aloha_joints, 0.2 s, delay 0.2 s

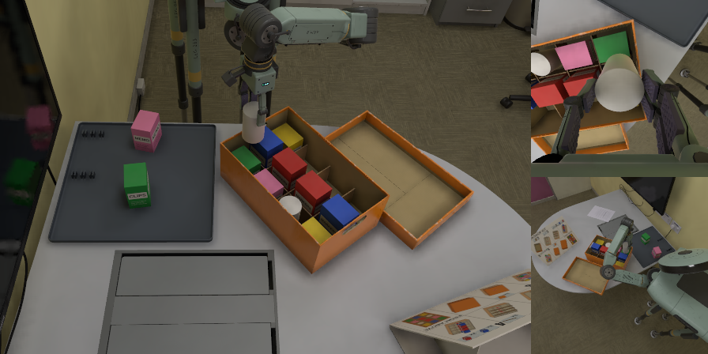R joints -43 110 60 111 59 108 7, 589 -118 247, 0 0 -100, -100 -8 0, 58. Torso joints 554. Base. Camera 1389 -469 1098, -55 28 -79, 37 93 6
[-0.754, 1.919, 1.050, 1.932, 1.033, 1.890, 0.128, 0.48, 0.554, 0.000, 0.000, 0.000]

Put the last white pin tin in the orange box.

[-0.965, 1.915, 1.081, 1.862, 1.075, 1.899, 0.277, 0.45, 0.554, 0.000, 0.000, 0.000]
